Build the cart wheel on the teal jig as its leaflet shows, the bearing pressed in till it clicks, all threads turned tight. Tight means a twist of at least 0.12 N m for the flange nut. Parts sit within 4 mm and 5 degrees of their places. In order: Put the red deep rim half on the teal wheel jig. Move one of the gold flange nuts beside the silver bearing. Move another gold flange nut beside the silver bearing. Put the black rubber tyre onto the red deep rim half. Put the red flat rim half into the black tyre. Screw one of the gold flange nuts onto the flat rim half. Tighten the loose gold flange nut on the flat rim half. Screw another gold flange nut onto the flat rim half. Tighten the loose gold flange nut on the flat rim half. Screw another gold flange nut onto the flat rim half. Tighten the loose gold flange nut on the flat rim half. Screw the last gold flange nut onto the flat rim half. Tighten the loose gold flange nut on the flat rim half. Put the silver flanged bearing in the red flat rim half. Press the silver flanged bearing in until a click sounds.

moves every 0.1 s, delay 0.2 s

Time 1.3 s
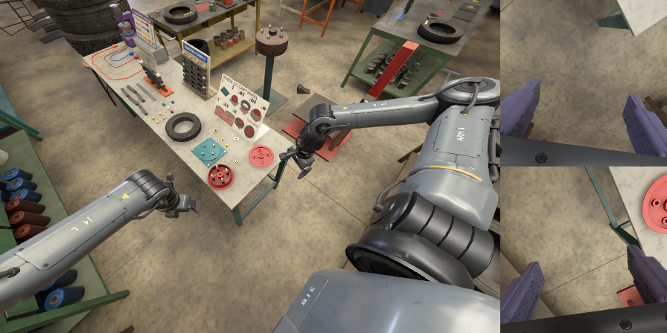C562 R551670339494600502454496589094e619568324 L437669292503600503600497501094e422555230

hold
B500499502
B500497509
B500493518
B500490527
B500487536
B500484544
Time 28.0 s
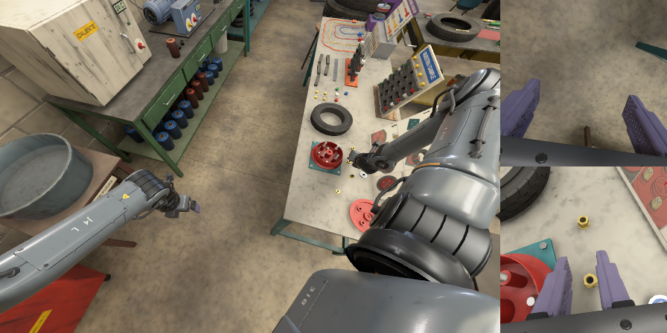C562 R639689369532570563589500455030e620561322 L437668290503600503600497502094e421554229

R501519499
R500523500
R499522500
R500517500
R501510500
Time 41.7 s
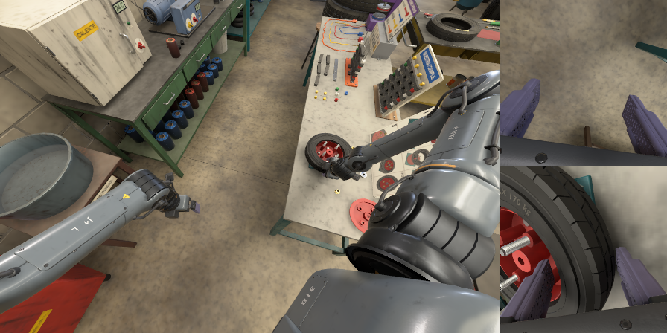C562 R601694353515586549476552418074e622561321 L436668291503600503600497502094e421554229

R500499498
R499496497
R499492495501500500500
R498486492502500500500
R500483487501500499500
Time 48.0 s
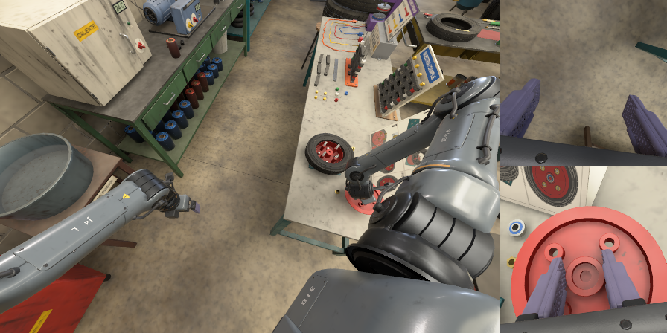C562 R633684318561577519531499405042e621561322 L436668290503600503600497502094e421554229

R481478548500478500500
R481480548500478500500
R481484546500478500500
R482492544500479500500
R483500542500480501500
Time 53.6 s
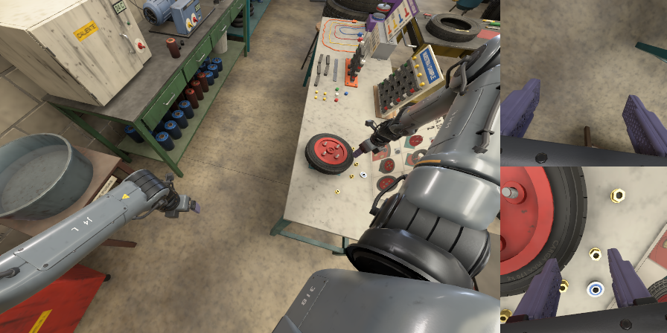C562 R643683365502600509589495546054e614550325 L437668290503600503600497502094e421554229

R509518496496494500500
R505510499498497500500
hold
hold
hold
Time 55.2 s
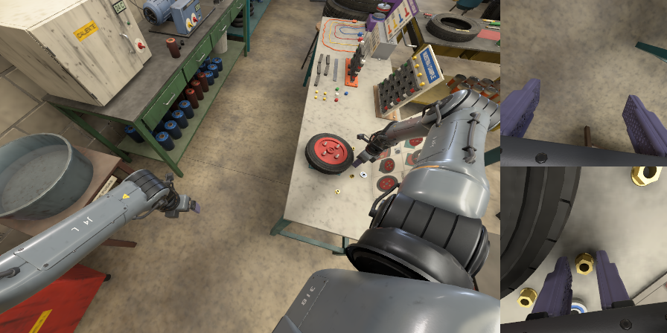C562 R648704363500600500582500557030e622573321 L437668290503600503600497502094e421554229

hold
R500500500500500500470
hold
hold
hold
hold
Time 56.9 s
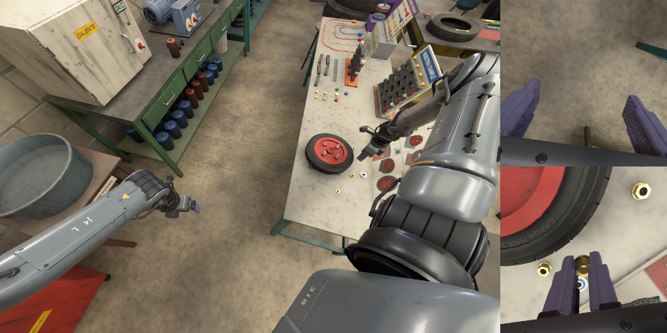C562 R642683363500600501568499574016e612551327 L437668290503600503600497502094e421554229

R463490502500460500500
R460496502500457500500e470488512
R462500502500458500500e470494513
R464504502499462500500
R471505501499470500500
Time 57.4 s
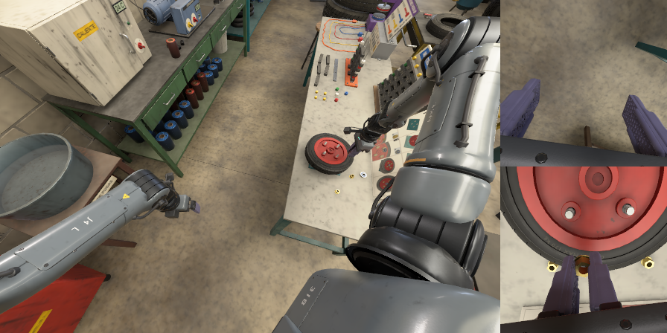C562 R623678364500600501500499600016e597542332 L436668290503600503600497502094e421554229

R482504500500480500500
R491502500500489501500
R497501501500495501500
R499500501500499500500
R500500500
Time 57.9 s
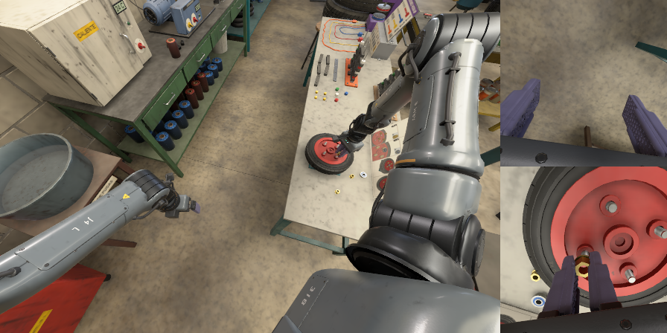C562 R613680365500600500466500594016e591543335 L437668290503600503600497502094e421554229

hold
hold
hold
R500502501
R500504501
R500506500
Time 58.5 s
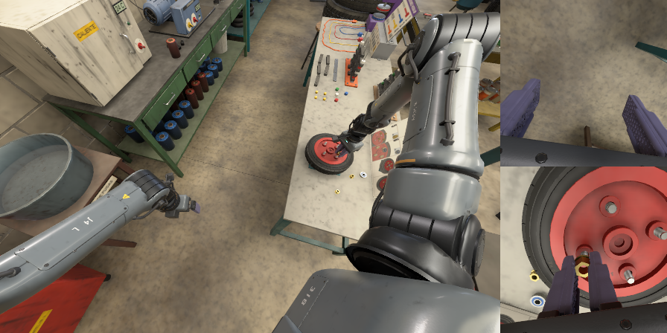C562 R613680365500600500466500594016e591543335 L437668290503600503600497502094e421554229

R500508500
R500507500
R499505500
R500503500
hold
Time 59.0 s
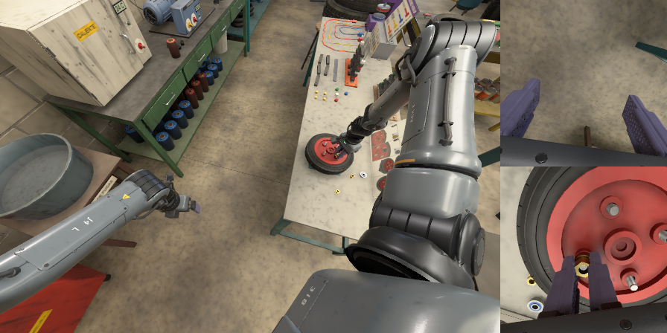C562 R613684365500600500466500594016e592546336 L437668290503600503600497502094e421554229

hold
R500501501501524500500
R500501501501548500500
R500501501501557500500
R501501501501558500500
R501501501501559501500e520503491
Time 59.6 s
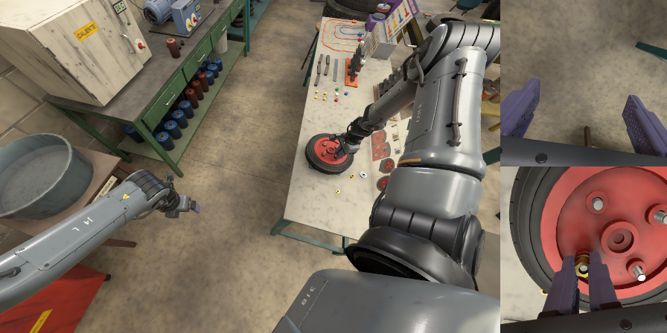C562 R613684365500600500512500599016e599545333 L437668290503600503600497502094e421554229

R501501501501559500500
R501501500500558500500
R501501500501558500500
R502501500501558500500
R502501500500558500500
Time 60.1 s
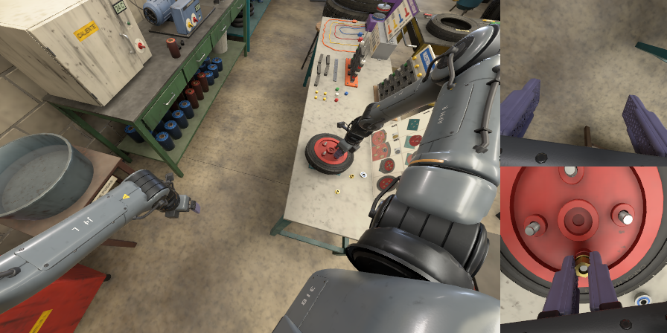C562 R613684365500600500594500534016e609547327 L437668290503600503600497502094e421554229

R501501499500558500500
R501501499500558500500
R501501499500558500500
R501501499500558500500
R501501499500558500500
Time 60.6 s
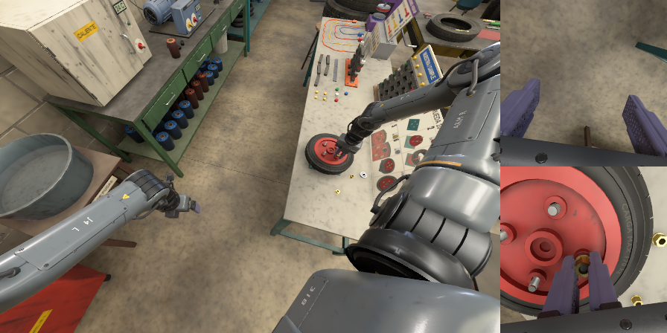C562 R614684365500600501572500431016e617550323 L437668290503600503600497502094e421554229

R500501499500558500500
R500501499500558500500
R500500499500557500500
R500500499500557500500
R500500499500558500500
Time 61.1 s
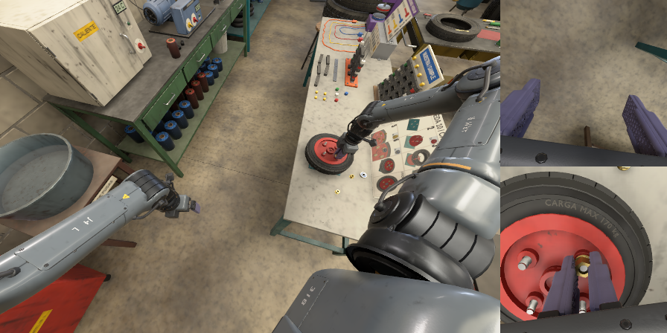C562 R613684365501600500471500404016e621553321 L437668290503600503600497502094e421554229

R499500499500558500500
R499500499501558500500
R499500500501558500500
R499500500500553501500
R499500500500533501500
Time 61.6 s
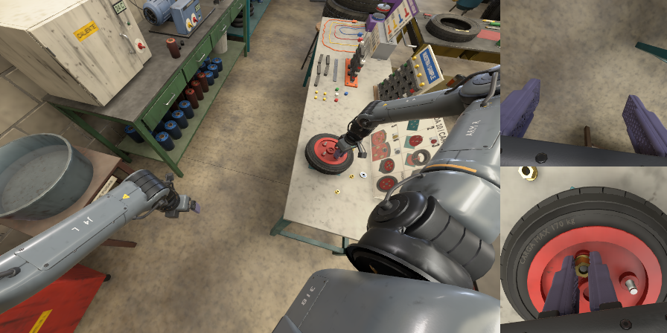C562 R613684365501600500401501483016e623555319 L437668290503600503600497502094e421554229

hold
R499500500500502500500
hold
hold
R499500500500500500511
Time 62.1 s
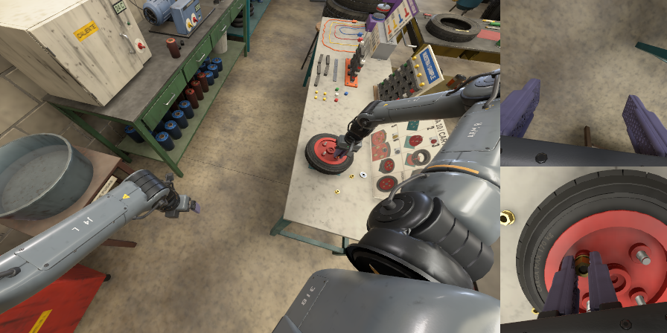C562 R613684365500600500403500524016e624556318 L437668290503600503600497502094e421554229

hold
hold
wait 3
R500500500
hold
R501500500500496500500
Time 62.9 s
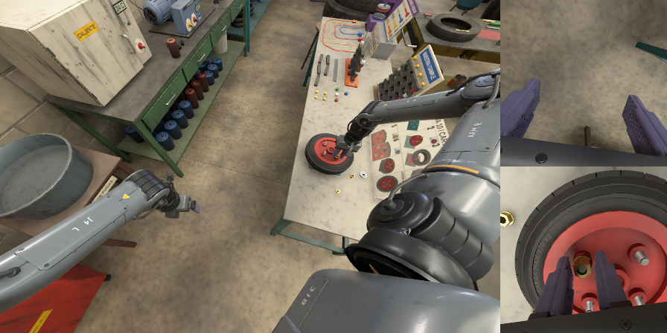C562 R613684365500600500403500524027e624556318 L437668290503600503600497502094e421554229

R501500500500475500500
R500500500500454500500
R500500500500445500500
R500500500500443500500
R500500500500443500500
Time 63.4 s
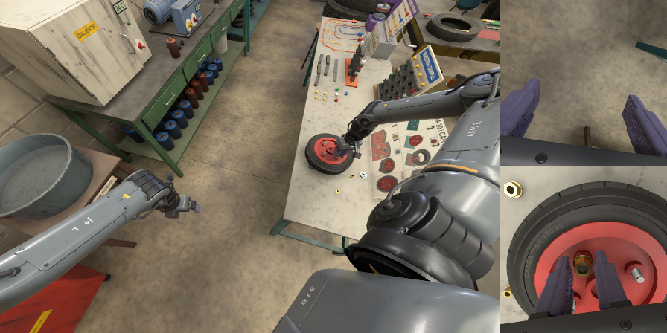C562 R613684365500600500406500466027e623555319 L437668290503600503600497502094e421554229

R501500500500443500500e493495505
R501500500500443500500
R500499500500443499500
R500499500500443499500
R500500500500443500500
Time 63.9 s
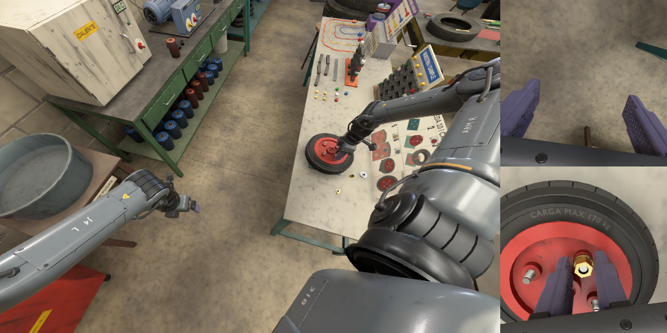C562 R613684365501600500487500401027e619552321 L437668290503600503600497502094e421554229

R500500500500443500500
R500500500500444500500
R500500500500444500500e489494507
R500500500500443500500
R500500500500443500500
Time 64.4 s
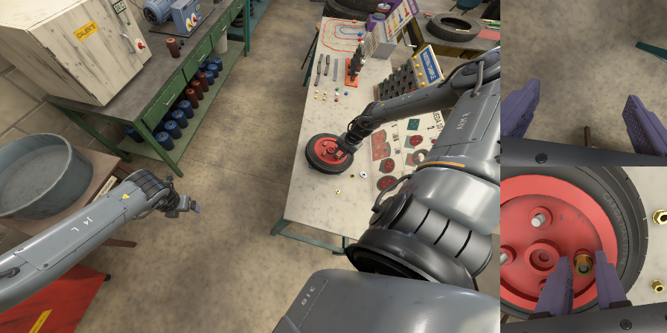C562 R613684365500600501581500442027e615549324 L437668290503600503600497502094e421554229

R500500500500443500500
R500500500500443500500
R500499500500443500500
R500500500500443500500e481495510
R501500500500443500500
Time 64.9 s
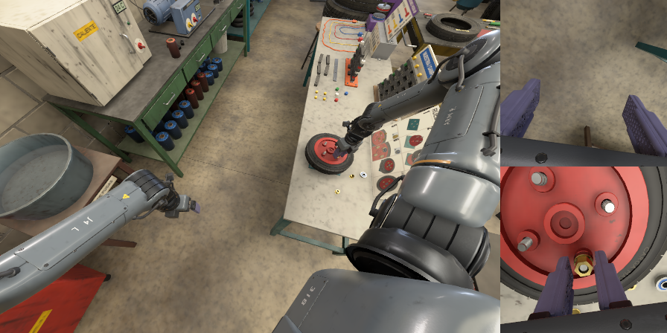C562 R613684365500600500589500546027e608546328 L437668290503600503600497502094e421554229

R500500500500443500500
R500500500500443500500
R500500500500444500500
R500499500500448500500
R500499500500467500500
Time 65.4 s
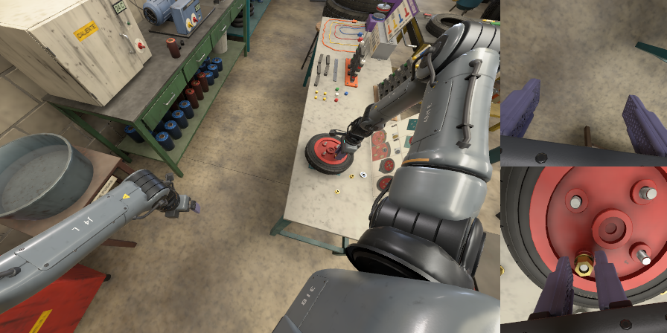C562 R613684365500600500501500600027e597545333 L437668290503600503600497502094e421554229

hold
hold
R500500500500500500500
hold
R500500500500500500473
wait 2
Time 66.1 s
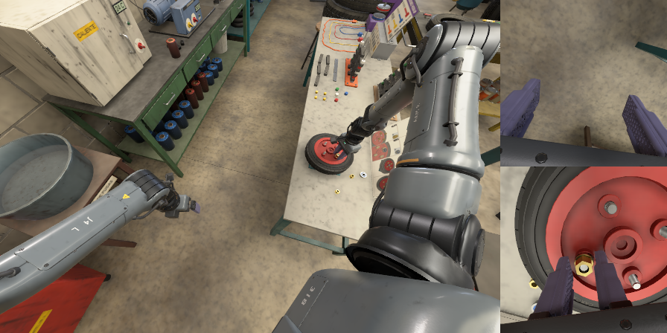C562 R613684365500600500471500596027e594546335 L437668290503600503600497502094e421554229

hold
hold
hold
R500500500500504500500
R500500500500524500500
R500500500500546500500e515499493
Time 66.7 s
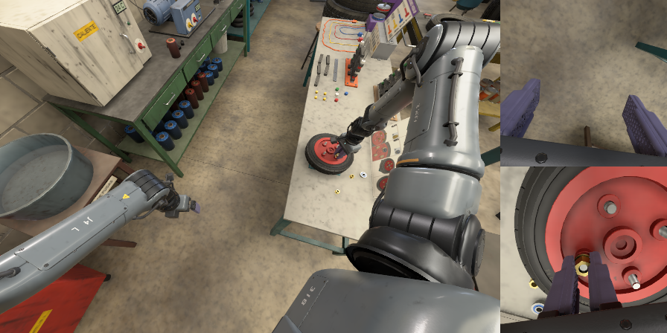C562 R613684365500600500472500596016e594546335 L437668290503600503600497502094e421554229

R500500500500555500500
R500500500500557500500
R500500500500557500500
R500500500500557500500
R500500500500557500500
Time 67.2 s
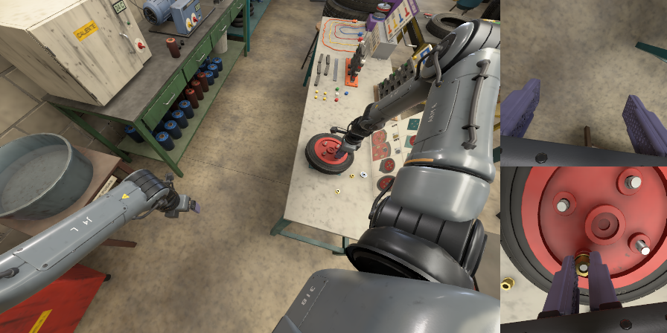C562 R613683365500600500558500581016e605545330 L437668290503600503600497502094e421554229

R500500500500557500500
R500500500500557500500e512505494
R500500500500557500500
R500500500501556500500
R500500500501557500500
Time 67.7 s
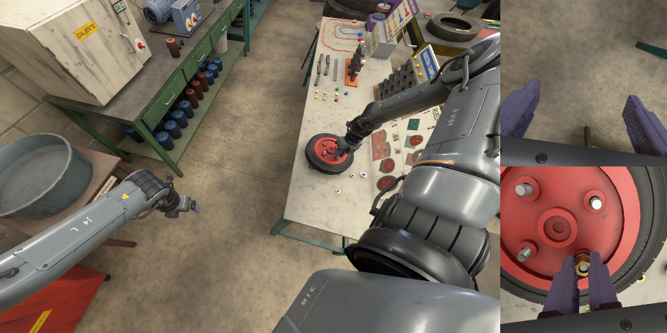C562 R613684365500600500599500486016e613548325 L437668290503600503600497502094e421554229

R500500500500557500500
R500500500500557500500
R500500500500557500500
R500500500500557500500
R500500500500557500500
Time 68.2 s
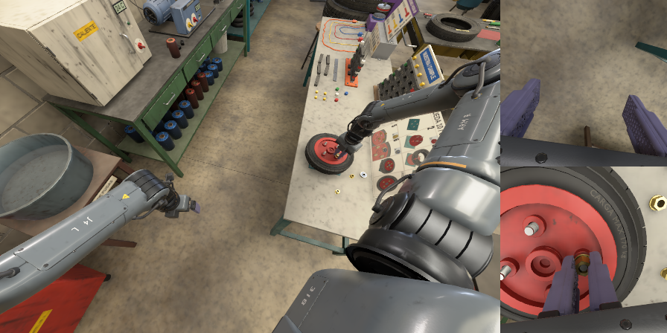C562 R613684365501600500533500406016e619551322 L437668290503600503600497502094e421554229

R500500500500556500500
R500500500501556500500
R501500500501557500500
R501500500500557500500
R501500500500557500500
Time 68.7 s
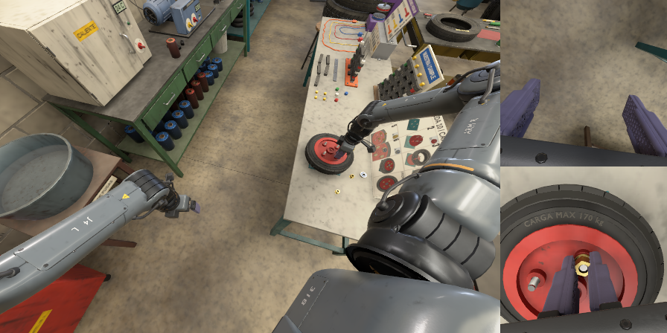C562 R613684365500600500432500427016e622554320 L437668290503600503600497502094e421554229

R500500500501557500500
R500500500501553500500
R500500500500533500500
hold
hold
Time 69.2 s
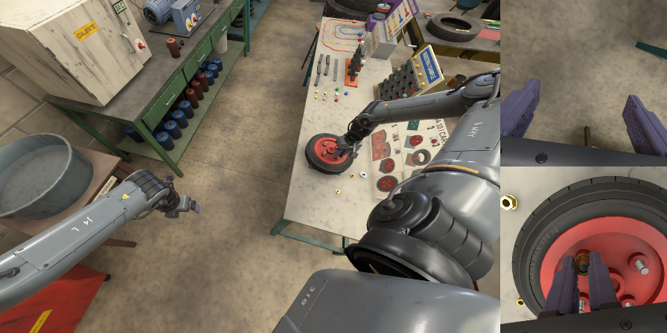C562 R613684365500600500402500519016e624555318 L437668290503600503600497502094e421554229

R501500500500500500500
R501500500500500500511
hold
hold
hold
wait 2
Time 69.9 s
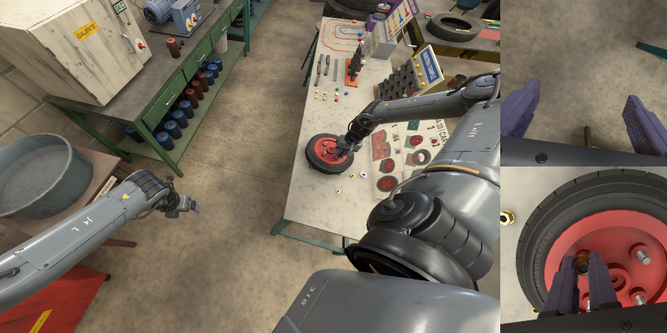C562 R614684365500600500403500523026e624555318 L437668290503600503600497502094e421554229

R499500500500496500500
R499500500500476500500
R500500500500455500500
R500500500500445500500
R500500500500443500500
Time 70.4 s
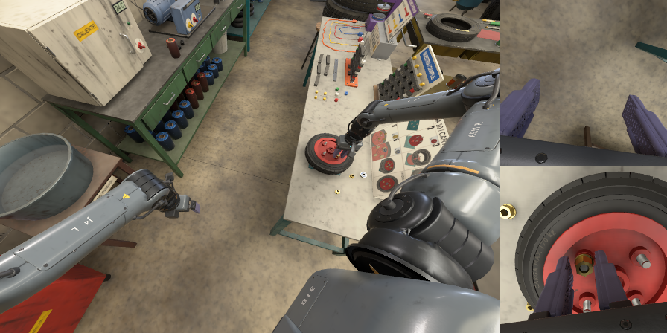C562 R613684365500600500400500498027e623555319 L437668290503600503600497502094e421554229

R500500500500443500500
R500500500500443500500
R500500500500443500500e492495506
R500500500500443500500
R500500500500443500500
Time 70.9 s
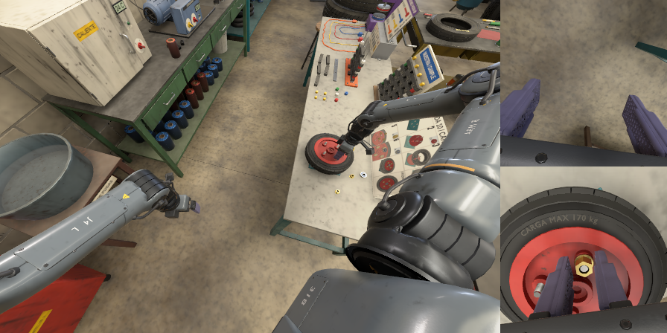C562 R614684365500600500455500411027e620552321 L437668290503600503600497502094e421554229

R499500500500443500500
R500500500500443499500
R500500500500444499500
R500500500500443500500
R500500500500443500500
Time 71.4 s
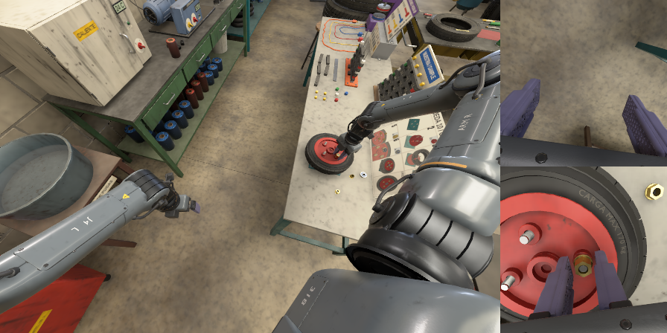C562 R614684365501600500559500419027e616550323 L437668290503600503600497502094e421554229

R500500500500443500500
R500500500500443500500e486494508
R500500500500444500500
R500500500500443500500
R500499500500443500500
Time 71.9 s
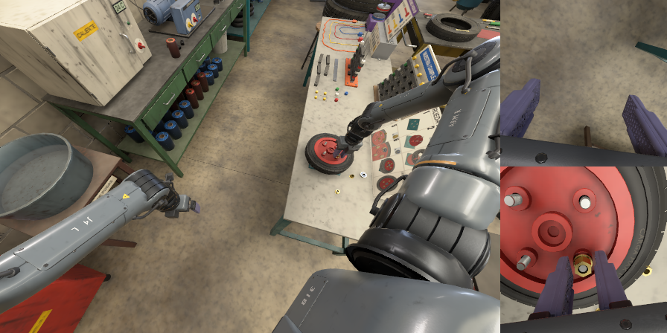C562 R614684365501600500599499515027e610547327 L437668290503600503600497502094e421554229

R500499500500443500500
R500500501499443500500e479498511
R500500500499443500500
R500500500500443500500
R500500500500448500500
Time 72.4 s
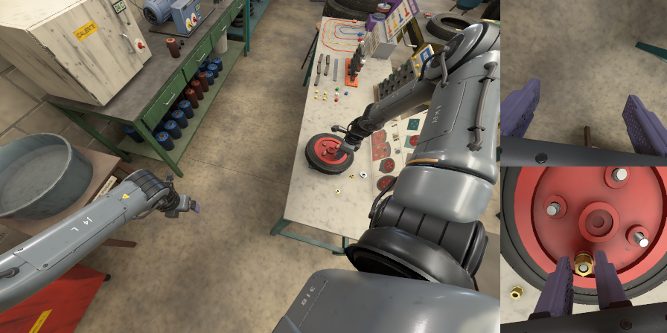C562 R614684365501600500532500595027e599545332 L437668290503600503600497502094e421554229

R500500500500468500500
R500500500500489500500
hold
R500500500
R500500500500500500473
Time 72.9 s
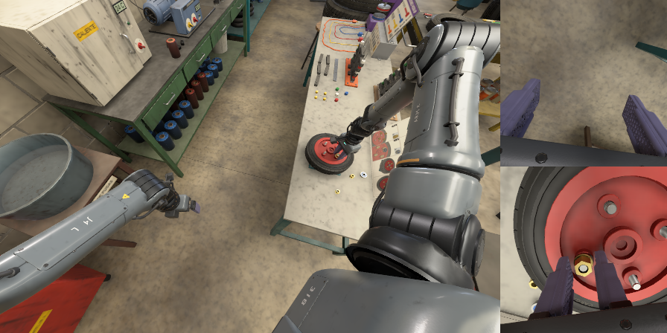C562 R614684365501600500471500596027e594546335 L437668290503600503600497502094e421554229

hold
R500500500
hold
hold
hold
R500500500500504500500
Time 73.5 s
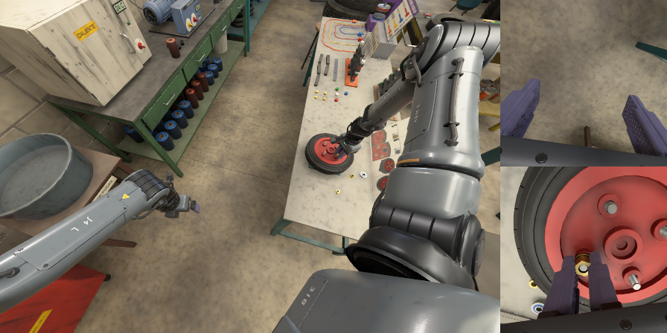C562 R614684365501600500471500596016e594546335 L437668290503600503600497502094e421554229

R500500500500525500500
R500500500500546501500
R500500500500555501500
R500500500500557500500e517501492
R500500500500557500500
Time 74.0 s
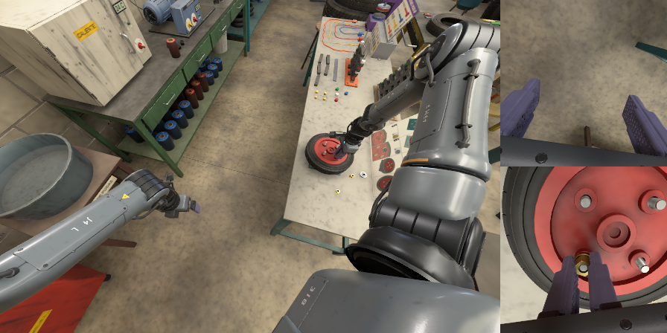C562 R614684365500600500529500596016e601546332 L437668290503600503600497502094e421554229

R500500500500557500500
R500500500500557500500
R500500500500556500500
R500500500500556500500
R500500500500557500500
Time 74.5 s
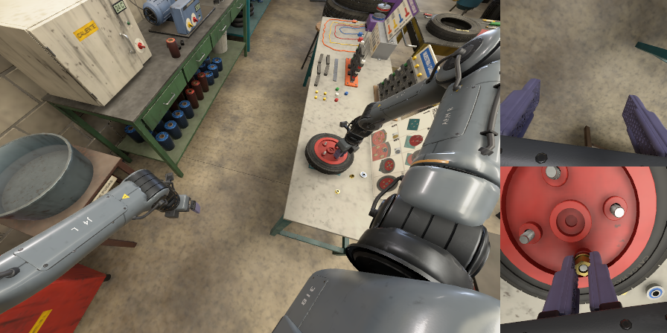C562 R613684365500600500598500519016e611548327 L437668290503600503600497502094e421554229

R500500501500557500500
R501500501500557500500
R501500500500557500500
R501500500500557500500
R501500500500557500500
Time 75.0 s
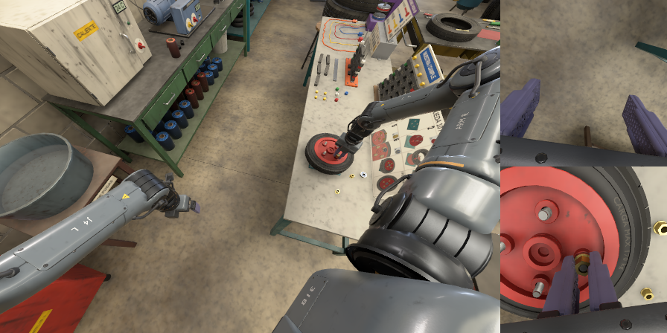C562 R613684365500600500562500421016e617551323 L436668290503600503600497502094e421554229

R501500500500557500500
R501500500500557500500
R501500500500557500500
R501500500500557500500
R501500500500556500500
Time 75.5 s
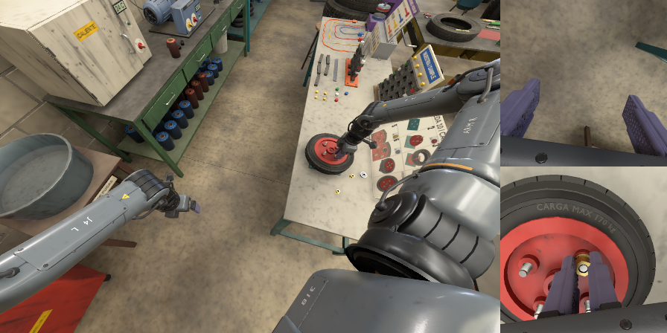C562 R613684365500600500459500409016e621553320 L436668290503600503600497502094e421554229

R501500500500557500500
R501500500500557500500
R501500500500557500500
R501500500500553500500
R501500500500533500500
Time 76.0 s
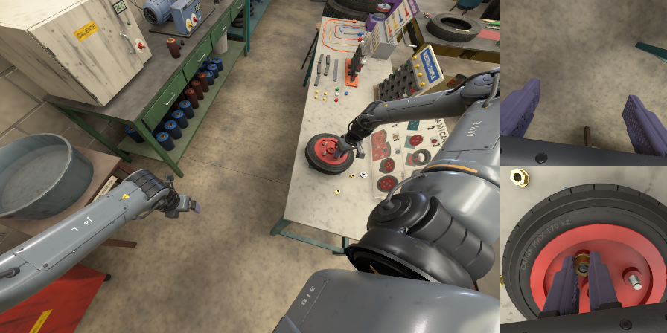C562 R613684365500600501400500494016e624555318 L436668290503600503600497502094e421554229

hold
hold
R500500500500500500500
hold
R500500500500500500511
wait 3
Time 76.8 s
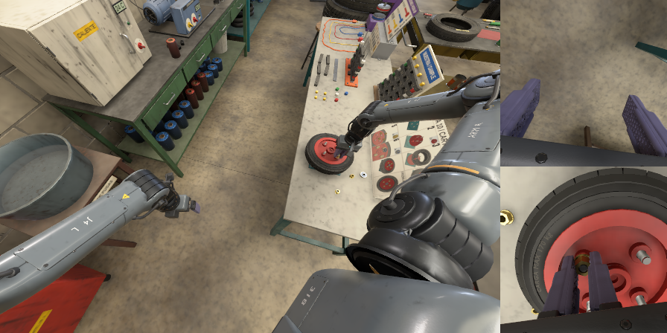C562 R613684365500600500403500524016e624556318 L437668290503600503600497502094e421554229

hold
R500500500
R500500500500496500500
R500500500500476500500
R500499500500454500500
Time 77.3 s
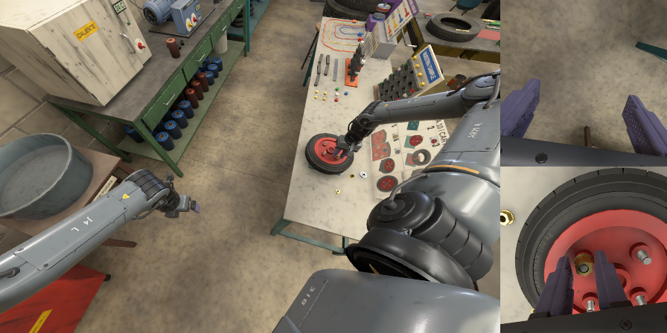C562 R613684365500600500403500523027e624556318 L437668290503600503600497502094e421554229

R500499500500445500500
R500500500500443500500
R500501500500443500500
R500500500500443500500e493494505
R500499500500443500500
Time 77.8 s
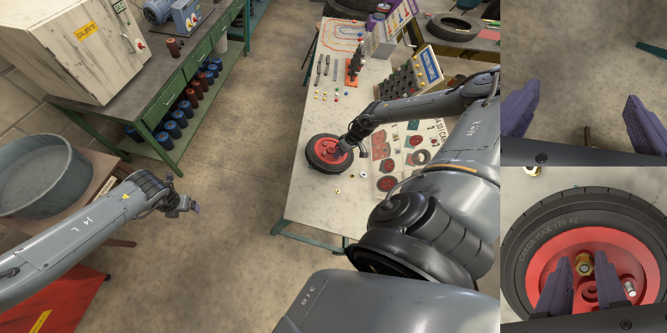C562 R614684365500600500422500438027e622554319 L437668290503600503600497502094e421554229

R500500500500443500500
R499500500500443500500
R500500500501443500500 L500500500
R500500500501443500500
R500500500500444500500
